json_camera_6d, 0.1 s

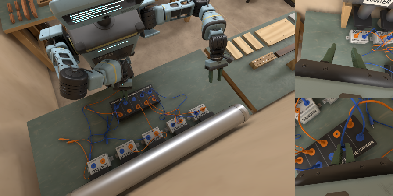R -142 4 907, 4 86 51, -100 6 -3, 11. L 396 -109 851, 16 85 50, -96 26 -12, 44. Base. Camera 935, 2 -39 -92
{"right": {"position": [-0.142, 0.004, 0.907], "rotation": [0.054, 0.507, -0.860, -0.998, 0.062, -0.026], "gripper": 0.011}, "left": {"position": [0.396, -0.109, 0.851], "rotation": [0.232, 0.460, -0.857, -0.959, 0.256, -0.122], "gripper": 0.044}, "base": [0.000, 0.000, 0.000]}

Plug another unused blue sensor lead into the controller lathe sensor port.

{"right": {"position": [-0.143, 0.007, 0.913], "rotation": [0.054, 0.507, -0.860, -0.998, 0.062, -0.027], "gripper": 0.000}, "left": {"position": [0.396, -0.109, 0.851], "rotation": [0.232, 0.460, -0.857, -0.959, 0.256, -0.122], "gripper": 0.044}, "base": [0.000, 0.000, 0.000]}
